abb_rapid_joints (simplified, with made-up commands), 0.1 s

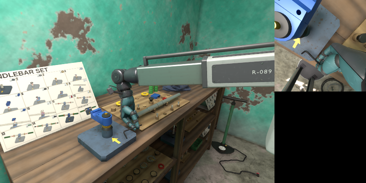R joints -31 79 222 10 -103 22, 513 356 46, -88 -14 -46, 45 9 -89, 1, tips 15 39 122, 24 55 121, 6 54 123, -8 29 64, -17 31 56. Torso joints 687. Base. Camera 16 683 433, 78 -52 -36, -55 -84 2
MoveAbsJ [-31.2,79.4,222.4,10.3,-102.7,21.7], v10, fine, tool0;
g_MoveTo 0.6;
Set_thumb [15.0,39.1,121.9];
Set_index [23.6,55.4,121.3];
Set_middle [6.1,54.0,122.7];
Set_ring [-7.8,28.8,64.4];
Set_little [-16.8,30.9,56.4];
Set_torso [686.9];
Set_base [0.0,0.0,0.0];

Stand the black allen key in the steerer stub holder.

g_MoveTo 0.0;
Set_thumb [16.0,39.1,121.9];
Set_index [23.6,56.4,121.3];
Set_middle [7.1,54.0,122.7];
Set_ring [-8.3,28.3,63.7];
Set_little [-16.1,30.9,57.0];
Set_base [-0.1,0.1,0.0];
